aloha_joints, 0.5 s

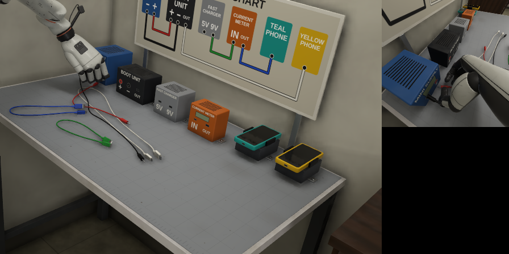R joints -57 52 66 -59 68 131, 597 584 37, 31 43 -85, 50 -83 -24, 7, tips 24 46 154, 25 87 156, 9 62 105, -14 57 93, -30 55 85. Torso joints 460. Base. Camera 128 -1012 674, 45 78 -44, 89 -44 14
[-0.996, 0.907, 1.145, -1.029, 1.190, 2.286, 0.05, 0.024, 0.046, 0.154, 0.025, 0.087, 0.156, 0.009, 0.062, 0.105, -0.014, 0.057, 0.093, -0.030, 0.055, 0.085, 0.460, 0.000, 0.000, 0.000]

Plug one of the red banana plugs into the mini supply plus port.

[-1.019, 0.853, 1.306, -1.242, 1.074, 2.240, 0.05, 0.024, 0.046, 0.154, 0.025, 0.087, 0.156, 0.009, 0.062, 0.105, -0.014, 0.057, 0.093, -0.030, 0.056, 0.085, 0.460, 0.000, 0.000, 0.000]
